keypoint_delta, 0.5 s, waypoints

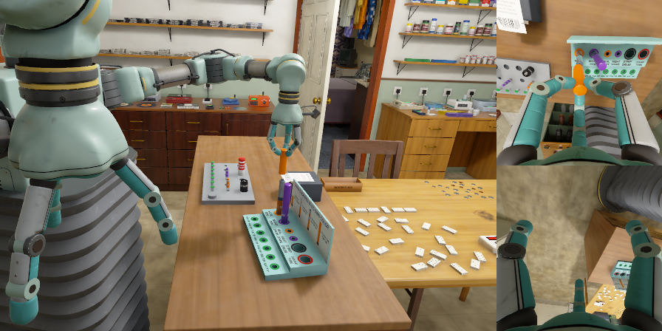R -154 212 288, 0 100 0, 17 0 99, 142, tips 0 -82 147, 71 41 147, -71 41 147. L 125 342 976, 0 100 -1, 68 -1 -74, 15, tips 0 16 145, 12 -7 145, -14 -8 145. Base. Camera 592, 2 37 93, 100 -4 0

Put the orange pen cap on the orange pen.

R500500500 L502533504489500504509500482t500478488i476514483m526516481 B500500500
